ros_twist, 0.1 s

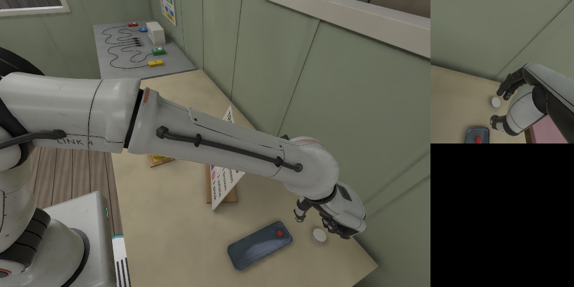R 729 -218 104, -2 0 -100, 91 -41 -1, 51, tips 21 30 177, 34 103 178, 9 103 178, -14 57 94, -31 55 85. Base. Camera 368 -295 625, 32 61 -72, 90 -44 4

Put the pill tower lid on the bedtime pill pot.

twist: {linear: {x: 0.075, y: -0.113, z: -0.112}, angular: {x: 0.01, y: 0.00, z: 0.62}}
gripper: {position: 0.051}
thumb: {thumb_x: 0.000, thumb_y: 0.000, thumb_z: 0.000}
index: {index_x: 0.000, index_y: 0.000, index_z: 0.000}
middle: {middle_x: 0.000, middle_y: 0.000, middle_z: 0.000}
ring: {ring_x: 0.000, ring_y: 0.000, ring_z: 0.000}
little: {little_x: 0.000, little_y: 0.000, little_z: 0.000}
cmd_vel: {linear: {x: 0.000, y: 0.000}, angular: {z: 0.00}}
